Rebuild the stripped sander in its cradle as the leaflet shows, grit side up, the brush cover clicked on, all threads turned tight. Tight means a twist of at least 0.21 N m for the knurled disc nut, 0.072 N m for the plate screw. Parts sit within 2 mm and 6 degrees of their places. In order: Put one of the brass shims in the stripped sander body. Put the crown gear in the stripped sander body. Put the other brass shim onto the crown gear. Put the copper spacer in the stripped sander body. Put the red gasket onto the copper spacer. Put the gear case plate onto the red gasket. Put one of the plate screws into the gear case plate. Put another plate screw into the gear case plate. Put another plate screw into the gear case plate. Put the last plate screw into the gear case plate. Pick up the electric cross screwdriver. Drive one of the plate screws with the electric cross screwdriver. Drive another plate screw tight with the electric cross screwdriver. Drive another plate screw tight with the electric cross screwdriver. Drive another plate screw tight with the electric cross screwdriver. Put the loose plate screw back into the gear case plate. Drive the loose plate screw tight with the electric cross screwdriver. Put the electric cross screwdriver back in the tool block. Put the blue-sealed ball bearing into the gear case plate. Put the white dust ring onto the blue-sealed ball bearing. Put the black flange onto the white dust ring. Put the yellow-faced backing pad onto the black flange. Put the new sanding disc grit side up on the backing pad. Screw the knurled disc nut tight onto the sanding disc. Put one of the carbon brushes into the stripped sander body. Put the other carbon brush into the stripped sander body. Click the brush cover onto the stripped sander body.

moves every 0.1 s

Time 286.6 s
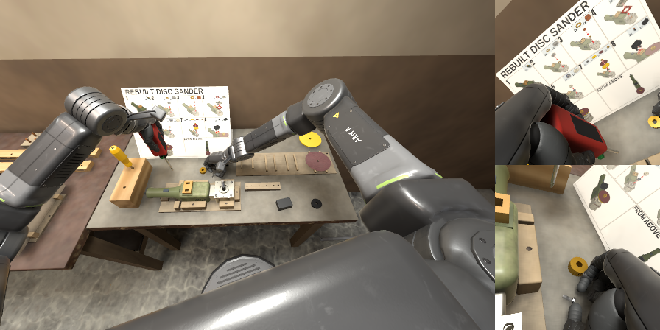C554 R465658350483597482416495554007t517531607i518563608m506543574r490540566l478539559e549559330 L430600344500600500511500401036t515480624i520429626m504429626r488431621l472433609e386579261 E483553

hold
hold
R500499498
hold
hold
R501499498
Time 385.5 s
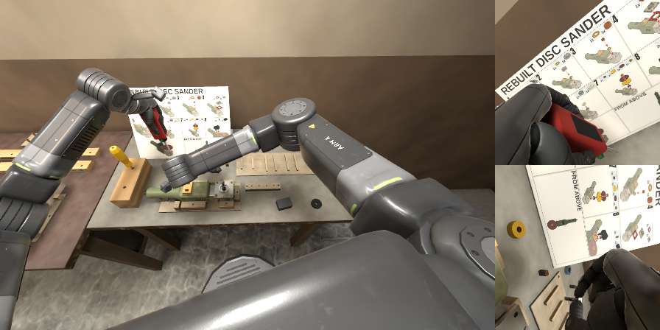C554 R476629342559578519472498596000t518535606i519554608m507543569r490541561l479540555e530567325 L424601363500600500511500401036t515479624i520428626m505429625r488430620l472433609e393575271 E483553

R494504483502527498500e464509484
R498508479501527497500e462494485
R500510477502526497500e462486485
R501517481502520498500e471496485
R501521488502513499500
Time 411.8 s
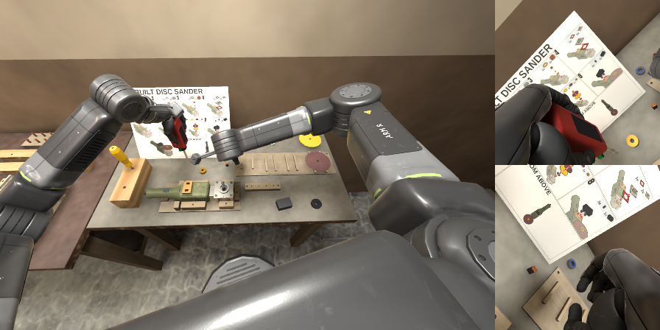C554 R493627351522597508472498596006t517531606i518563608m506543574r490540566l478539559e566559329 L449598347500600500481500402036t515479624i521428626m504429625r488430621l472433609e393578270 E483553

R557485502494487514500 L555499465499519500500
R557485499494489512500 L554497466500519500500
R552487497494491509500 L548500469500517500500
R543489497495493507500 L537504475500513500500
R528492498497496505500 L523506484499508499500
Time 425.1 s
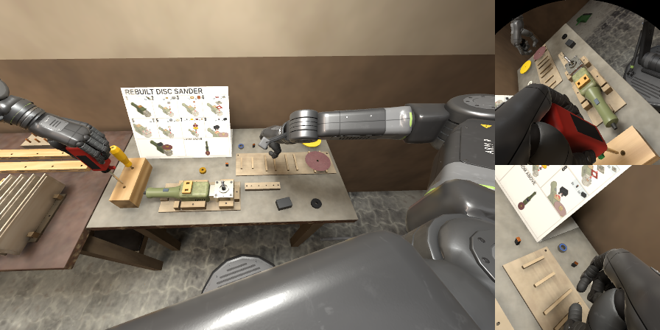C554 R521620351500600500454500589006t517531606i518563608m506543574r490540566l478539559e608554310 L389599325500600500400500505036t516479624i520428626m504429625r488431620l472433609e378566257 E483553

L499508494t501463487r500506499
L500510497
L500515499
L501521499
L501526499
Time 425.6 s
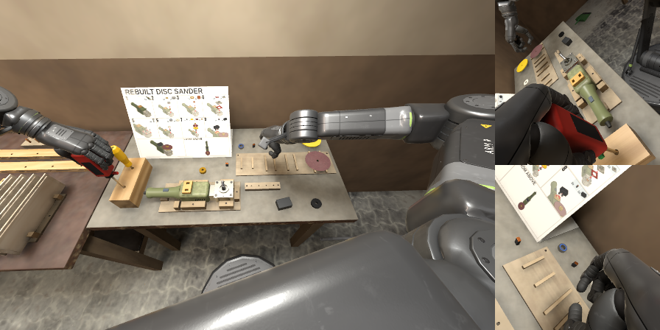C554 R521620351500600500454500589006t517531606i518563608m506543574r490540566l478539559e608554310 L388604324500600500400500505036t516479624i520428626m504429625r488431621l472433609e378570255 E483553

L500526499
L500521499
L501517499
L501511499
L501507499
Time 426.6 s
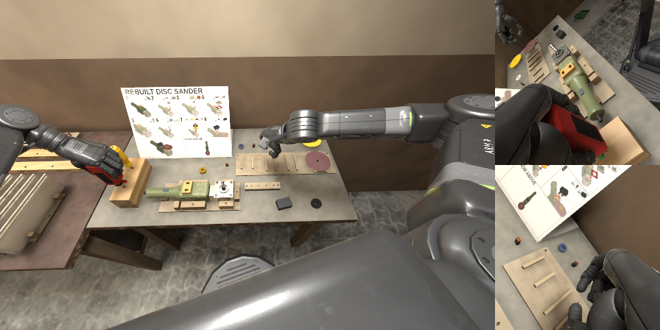C554 R521620351500600500454500589006t517531606i518563608m506543574r490540566l478539559e608554310 L388617324500600500400500505036t516479624i520428626m504429625r488431621l472433609e379574255 E483553

L501499499t500481496i500510498m500505499r500503499
Lt501500500i499500500m500501500r501500500
Lt500501500i499499500m500499500r500499500l500499500
Lt500501500i499498500m500498500r500498500l500498500
Lt500501500i500498500m500497500r500497500l500497500
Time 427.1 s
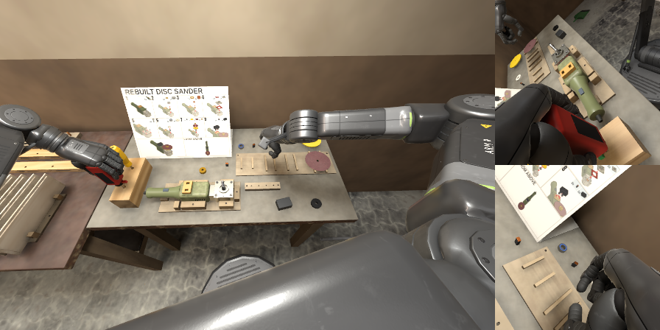C554 R521620351500600500454500589006t517531606i518563608m506543574r490540566l478539559e608554310 L388617324500600500400500505041t516482625i520426626m504427626r488429621l472432609e379574255 E483553

Li500497500m500497500r500497500l500496500
Lt500506500i500493500m500493500r500492500l500487500
Lt499510499i501489499m500488499r500487501l500483500
Lm500491499
Lt500504500i501496500
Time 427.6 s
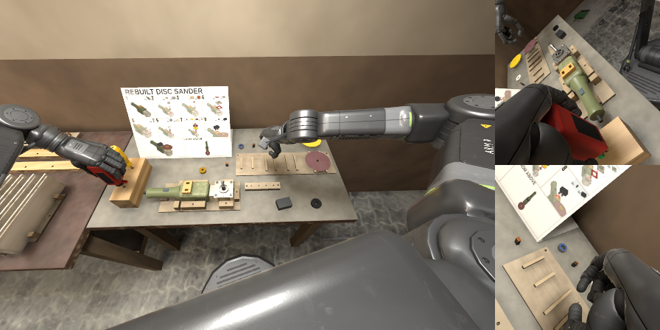C554 R521620351500600500454500589006t517531606i518563608m506543574r490540566l478539559e608554310 L388617324500600500400500505061t515491624i521415625m504416625r488416622l472414609e379574255 E483553

Li500499500m500499500l500498500
hold
L500497499
L500493499
L500481499
L500465499
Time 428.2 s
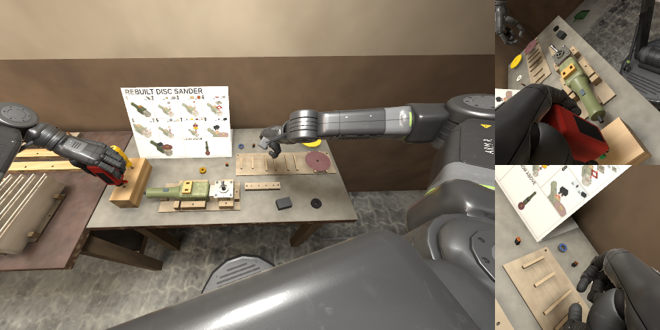C554 R521620351500600500454500589006t517531606i518563608m506543574r490540566l478539559e608554310 L388615324500600500400500505063t515492624i521415625m504414625r488414622l472412609e379573255 E483553

L500452499e495479503
L501446499e495475504
L501457498e496478503
L501475499
L500491499
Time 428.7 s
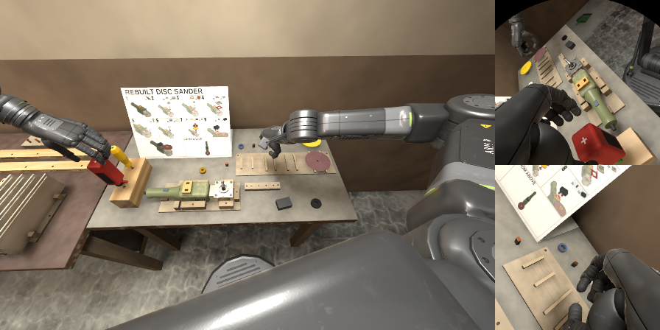C554 R521620351500600500454500589006t517531606i518563608m506543574r490540566l478539559e608554310 L388596324500600501400500505063t515492624i521415625m504414625r488414622l472412609e377565256 E483553

hold
hold
R495496507499501502500t500497500i499502500
R489495516498502504500t500492500i499508500
R481505529497504507500t500490501i499510500
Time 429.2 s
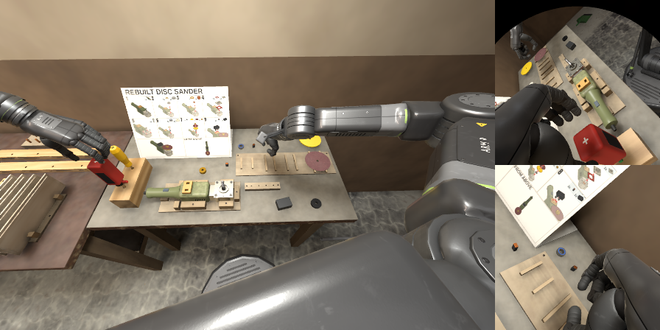C554 R518619355497600498456500590014t517526607i517568608m506543574r490540566l478539559e606554312 L388595324500600500400500505063t515492624i521415625m504414625r488414622l472412609e377564256 E483553

R475520537496505508500t499492501
R472530542496506510500t499496500
R471531543496506510500e465518520
R472531543497506511500e464518518
R471531543497506511500
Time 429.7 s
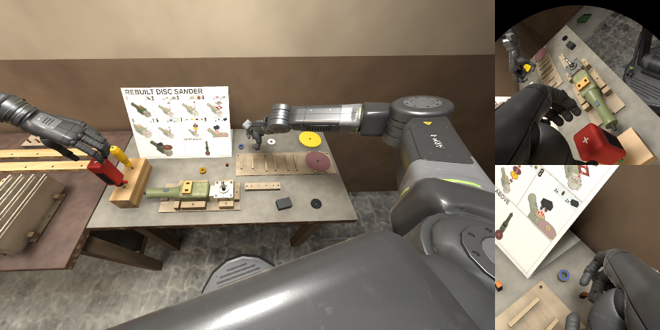C554 R504633374481598492464501593023t516520607i517573608m506543574r490540566l478539559e592561320 L388595324500600500400500505063t515492624i521415625m504414625r488414622l472412609e377564256 E483553

R471531543497506511500
R472531542497506511500
R479531532498505508500
R488529519500503505500
R495519508
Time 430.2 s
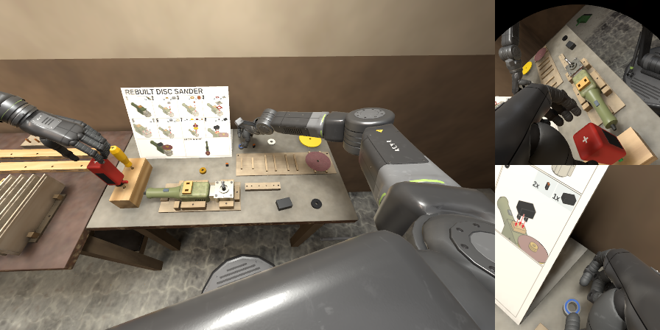C554 R494648389468594489470501596023t516520607i517573608m506543574r490540566l478539559e574571325 L388595323500600500400500505063t515492624i521415625m504414625r488414622l472412609e377564256 E483553

R500508503501501501500
hold
R501499499
hold
hold
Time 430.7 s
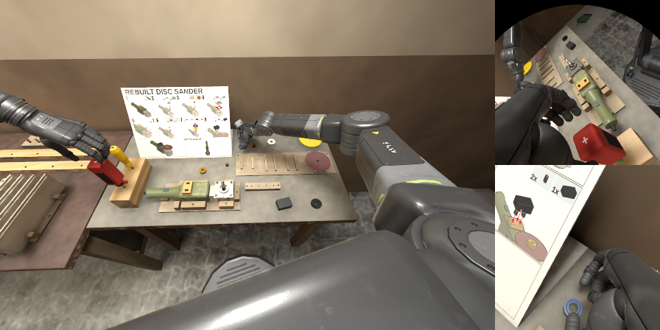C554 R493649390467594490471500596023t516520607i517573608m506543574r490540566l478539559e573573325 L388595324500600500400500505063t515492624i521415625m504414625r488414622l472412609e377564256 E483553

R501513500 L501499499
R501525501e487511499
R502529501
R500519501
R501510499
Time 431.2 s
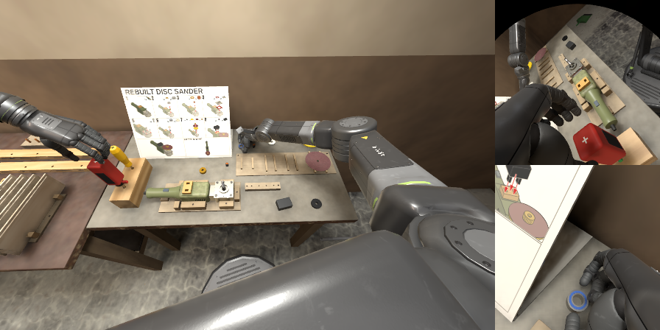C554 R493659390468594490471500596023t516520607i517573608m506543574r490540566l478539559e569577324 L388595323500600500400500505063t515492624i521415625m504414625r488414622l472412609e377564256 E483553

hold
hold
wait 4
Rt501505500i500495500
hold
Ri501495500
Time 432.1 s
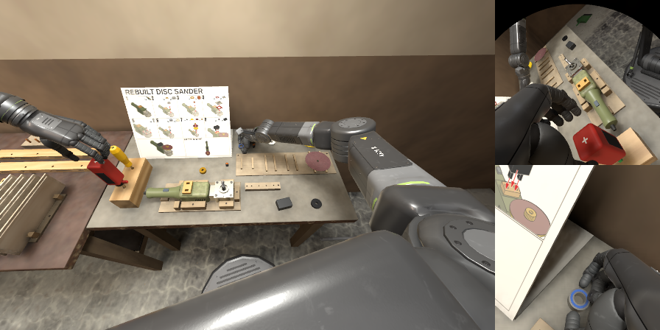C554 R493659390468594490471500596018t517523607i517570608m506543574r490540566l478539559e568578324 L388595324500600500400500505063t515492624i521415625m504414625r488414622l472412609e377564256 E483553

Rt500503500i501495500
Ri501495500
Rt500502500i500495500
Ri500499499
Rt500501499i500498499r500500499
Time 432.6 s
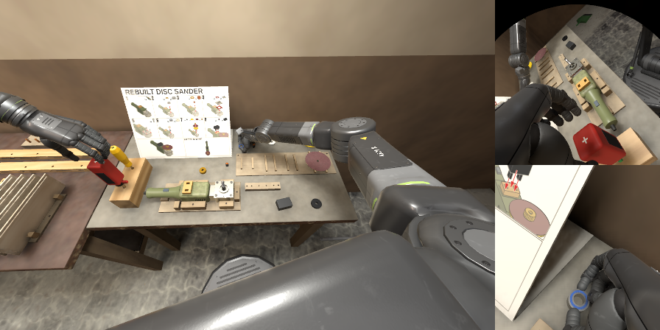C554 R493659390468594490471500596013t517525607i518564608m506543574r490540566l478539559e568578324 L388595324500600500400500505063t515492624i521415625m504414625r488414622l472412609e377564256 E483553

Rt500503498i501496498m500500497r500500497l501501498
Rt500503498
Rt500504499i501494498m500500497r500500497l501501497
Rt500504499m500500497r500500497
Rt500503499m500500497r500500497l500500498
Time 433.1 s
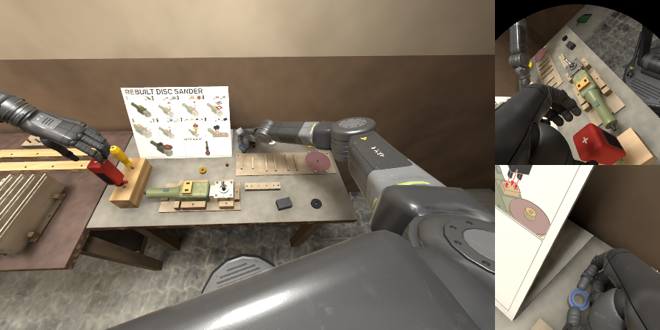C554 R493659390468594490471500596011t517527607i518564608m506543570r490540562l479540556e568578324 L388595324500600500400500505063t515492624i521415625m504414625r488414622l472412609e377564256 E483553

Rt500501499i500496499m500500497r500500497l500500498
Rr500501498
Rm500501499
R501495499
R501490498
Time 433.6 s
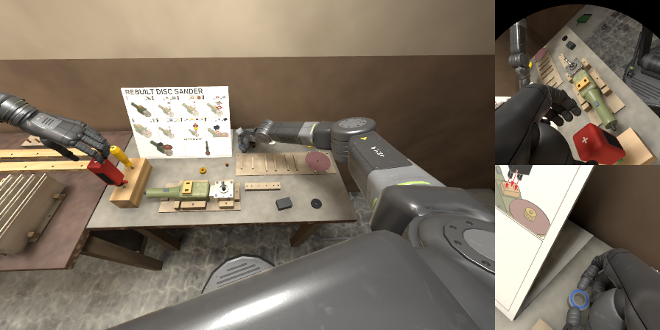C554 R493659390468594490471500596012t517527607i517564608m506544567r490541559l479540554e568578324 L388595324500600500400500505063t515492624i521415625m504414625r488414622l472412609e377564256 E483553

R499479494
R497470485
R495463473500501500500
R493461462500502500500
R491460456500503500500e524487496
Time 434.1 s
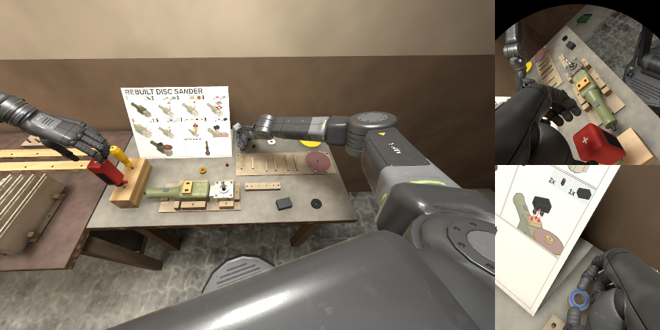C554 R492648384468594491472500596012t517527607i517564608m506544567r490541559l479540554e578573323 L388595323500600500400500505063t515492624i521415625m504414625r488414622l472412609e377564256 E483553

R491461453499503500500t500502499i501495498e521488496
R491465452499503500500m500500499e515490497
R490468450499503500500t500503498i501494497m500500498r499501499l500501499e510493498
R489472448499504500500m500500497r500501498l500501498
R489476446499504500500t500503498r500501498
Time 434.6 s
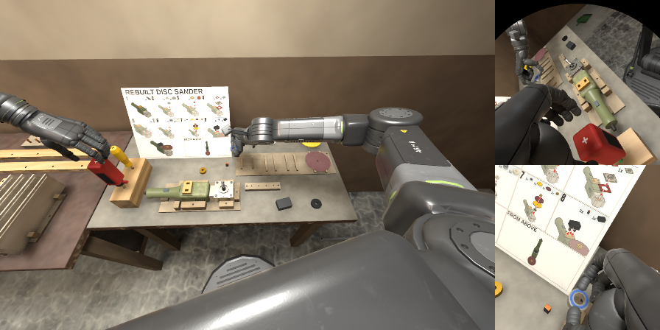C554 R487630360467594493478500598011t517527607i517564608m506544565r490542558l478541553e585569322 L388596324500600500400500505063t515492624i521415625m504414625r488414622l472412609e377565256 E483553

R488484443499506500500m500501498r500501498l500501498
R488491441499507500500e487511502
R488496440499508500500e479513504
R489499443499508500500
R490503452499508500500
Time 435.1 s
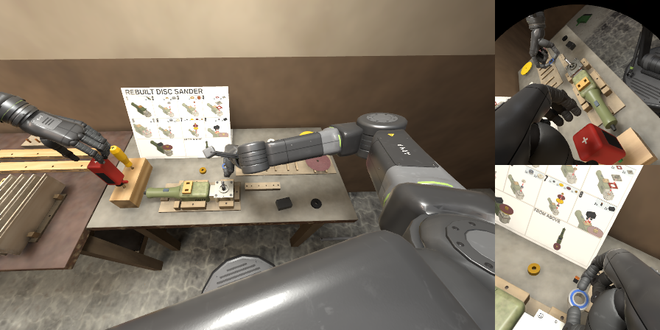C554 R482625336466594496489500599012t518528607i517564608m506545563r490543557l478542551e579574323 L388596324500600500400500505063t515492624i521415625m504414625r488414622l472412609e377565256 E483553

R493506465499507499500
R496506480500505499500t499502499
R499503491t499500499i501495498m500500501l501499501
R501500498500500500500i501496498m500499502r500500502l501499502
Rm500499503r500499503
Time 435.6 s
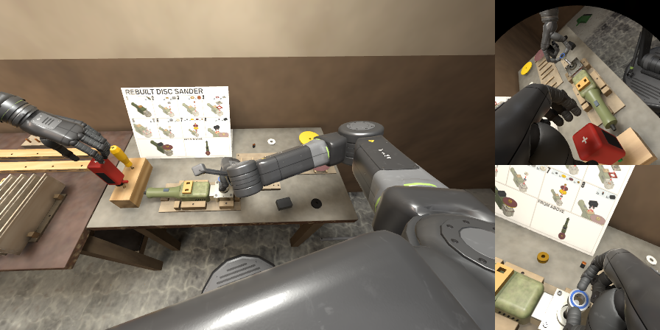C554 R479627324466594499497500600012t517527607i518564608m506545564r490543557l478541552e572579323 L388595324500600500400500505063t515492624i521415625m504414625r488414622l472412609e377564256 E483553

Rm500499503l500499502
R501500500
R501502501
R501505501
R501508500
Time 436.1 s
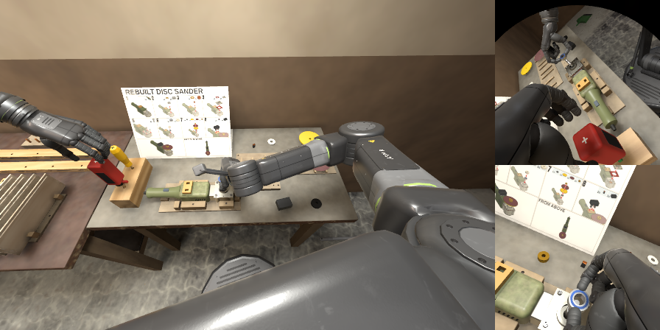C554 R479628325466594498497501600012t517527606i518564608m506544567r490541560l478540554e573579323 L388595324500600500400500505063t515492624i521415625m504414625r488414622l472412609e377564256 E483553

R501507499
hold
R501500500
hold
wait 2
R502506499e500500500
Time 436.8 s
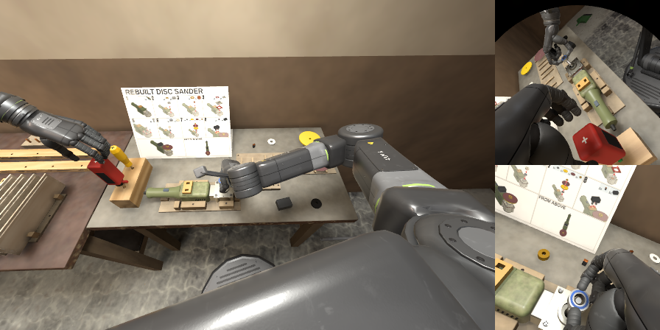C554 R479630325466594498497501600012t517527606i518564608m506544567r490541560l478540554e573581322 L388595324500600500400500505063t515492624i521415625m504414625r488414622l472412609e377564256 E483553

R502514499
R501519500
R501519500
R501520499
R501518499
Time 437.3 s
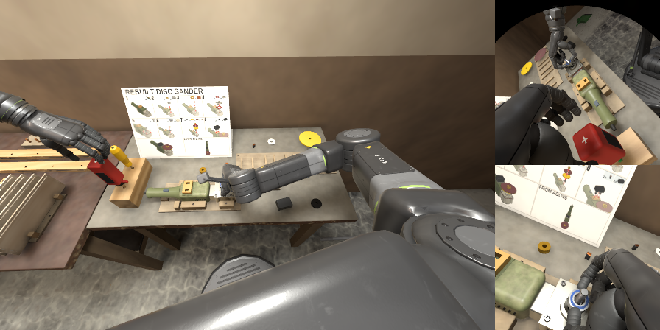C554 R479638325466594498497501600012t517527606i518564608m506544567r490541560l478540554e573584321 L388595324500600500400500505063t515492624i521415625m504414625r488414622l472412609e377564256 E483553

R501512499
hold
hold
hold
Rt500501500i500498500
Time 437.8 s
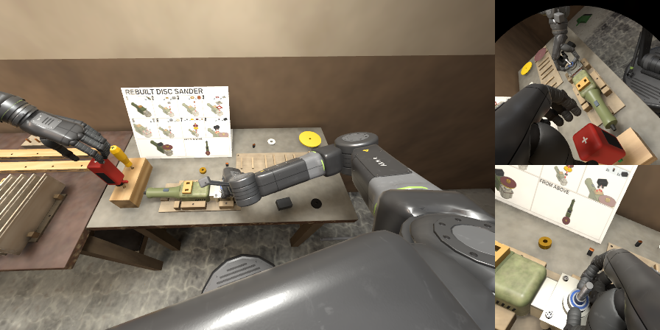C554 R479641325466594498496501600012t517527606i518564608m506544567r490541560l478540554e573586320 L388595324500600500400500505063t515492624i521415625m504414625r488414622l472412609e377564256 E483553

Rt499500500i500499500
Rt500499500i500501500
Rt500498500i500502500
Rt500497500i500502499
Rt500497500i500503500
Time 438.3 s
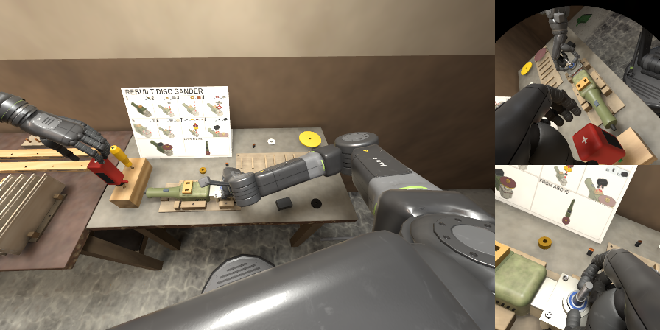C554 R479641325466594498497501600016t517524606i518566608m506544567r490541560l478540554e573586320 L388595324500600500400500505063t515492624i521415625m504414625r488414622l472412609e377564256 E483553

Rt499494500i499507500m500500503r500500502l500500502
Rm500500505r500498503l501499503
Rt500496500m500500505r500498503l501498503
Rt500501500m500500504r500499503l501499503
Rt501503500r500501503l500500502
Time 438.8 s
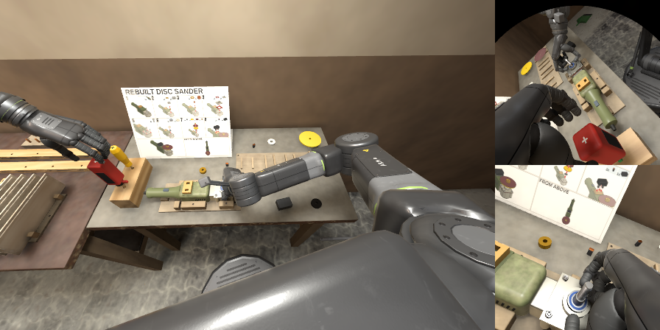C554 R479641325466594498497501600023t516519607i517573608m506544573r490540564l479539558e573586320 L388595324500600500400500505063t515492624i521415625m504414625r488414622l472412609e377564256 E483553

Ri500499500r500500502
Rr500500502l500500501
Rl500500501
Rt500501500
R502498501t499498500i499503500
R505491506500500499500t497494500i499506499e503490504
R511485514500500498500t499494500i499505500
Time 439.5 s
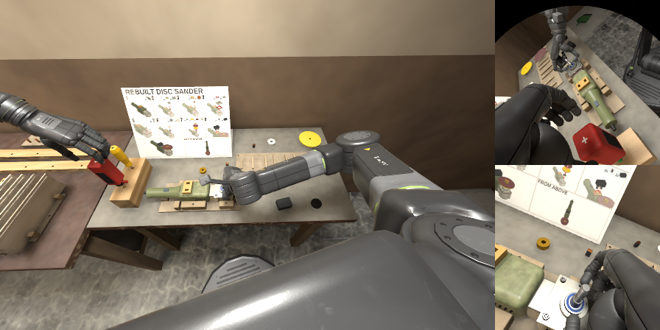C554 R480640326467594498497501600027t515518607i516576607m506544574r490540566l479539560e573585320 L388595324500600500400500505063t515492624i521415625m504414625r488414622l472412609e377565256 E483553

R518488524500500497500t500497500
R525497532500500496500
R530503541501500495500e525482499
R534505548501500495500e526481498
R537505552501500495500e525481497
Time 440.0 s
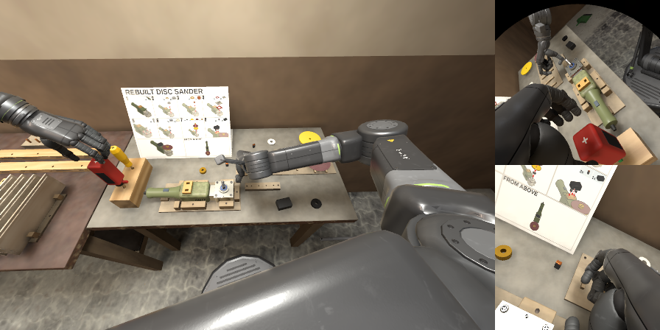C554 R493640344474596499497500600029t516516607i516577608m506544574r490540566l479539560e583576321 L388596324500600500400500505063t515492624i521415625m504414625r488414622l472412609e377564256 E483553

R537505551500500496500e523485495
R538504551500500497500e520485495
R537504551500500497500e516487496
R538504551501500497500e512489497
R537504551501500497500e507491499
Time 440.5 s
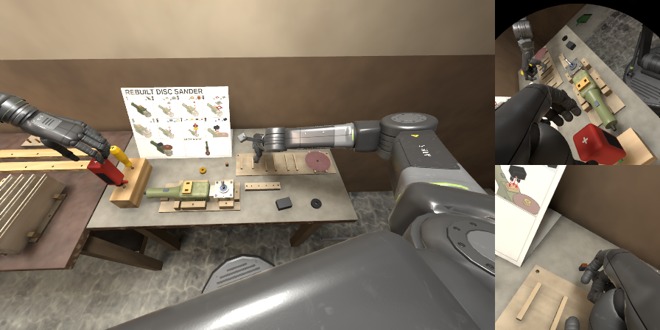C554 R510642369479598499496501600029t516516607i516577608m506544574r490540566l479539560e592570319 L388596324500600500400500505063t515492624i521415625m504414625r488414622l472412609e377565256 E483553

R537503551e504493500
R537504551501500498500e501494501
R537505551e497495503
R535507548501501498500
R529512539
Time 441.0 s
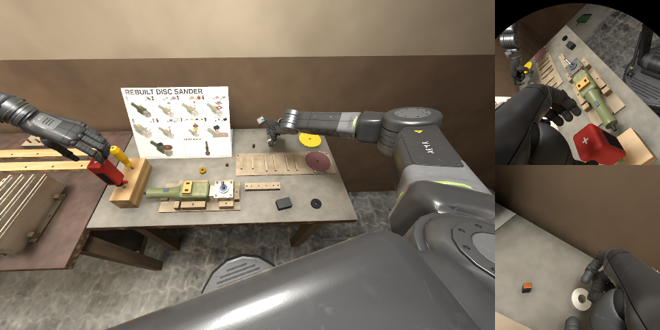C554 R527646393482598499497500600029t516516607i516577608m506544574r490540566l479539560e592567319 L388596324500600500400500505063t515492624i521415625m504414625r488414622l472412609e377564256 E483553

R519516525
R510513512
hold
R501500500
hold
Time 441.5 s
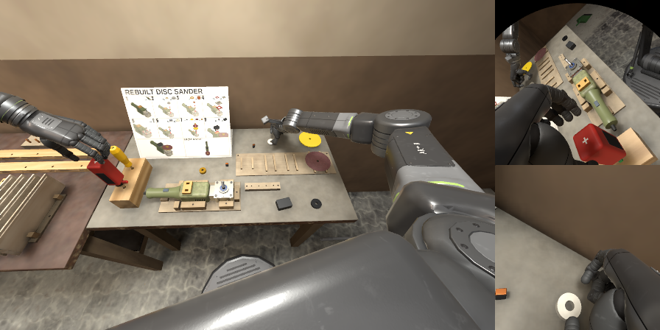C554 R531650398482598500497500600029t516516607i516577608m506544574r490540566l479539560e589569320 L388595324500600500400500505063t515492624i521415625m504414625r488414622l472412609e377564256 E483553

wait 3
R499499499
hold
hold
R500499499
hold
hold
R502512500
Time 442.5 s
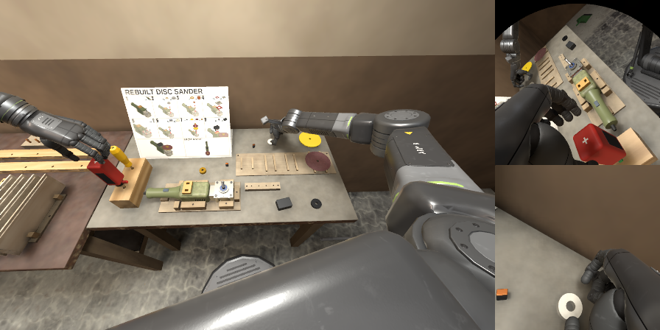C554 R531650398482598500497500600029t516516607i516577608m506544574r490540566l479539560e588569320 L388595324500600500400500505063t515492624i521415625m504414625r488414622l472412609e377564256 E483553

R503525501
R503528500
R501520500
R500509499
hold
